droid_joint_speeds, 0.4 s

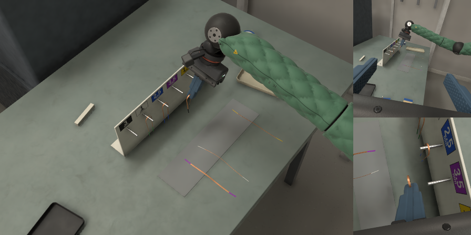R joints 42 55 -19 68 -100 94 -89, 843 -704 926, 21 39 -90, 98 -14 17, 0. L joints 40 24 -20 112 -80 69 -36, 731 31 1189, 4 -99 -14, -100 -4 -5, 110. Torso joints 685. Camera 448 -118 1811, 36 -46 -82, -84 -54 -6

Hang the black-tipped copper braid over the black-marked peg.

[0.01, -0.14, -0.08, 0.27, -0.05, 0.04, 0.39, 1.00, 0.00, 0.00, 0.00, 0.00, 0.00, 0.00, 0.00, 0.00, 0.001]
